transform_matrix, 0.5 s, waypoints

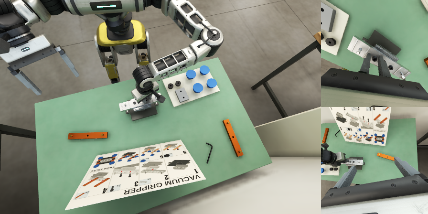R 429 -155 348, 52 24 -82, 42 -91 0, 110. L 421 112 105, 0 0 -100, 50 -86 0, 22. Base. Camera 690 119 762, -32 8 -94, 13 99 4
right matrix: 0.745 0.416 0.522 0.429 0.339 -0.909 0.242 -0.155 0.575 -0.003 -0.818 0.348; gripper: 0.110
left matrix: 0.863 0.504 -0.003 0.421 0.504 -0.863 0.003 0.112 -0.001 -0.004 -1.000 0.105; gripper: 0.022
base: 0.000 0.000 0.000

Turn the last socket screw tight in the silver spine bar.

left matrix: 0.699 0.715 -0.003 0.421 0.715 -0.699 0.002 0.112 -0.001 -0.004 -1.000 0.105; gripper: 0.000
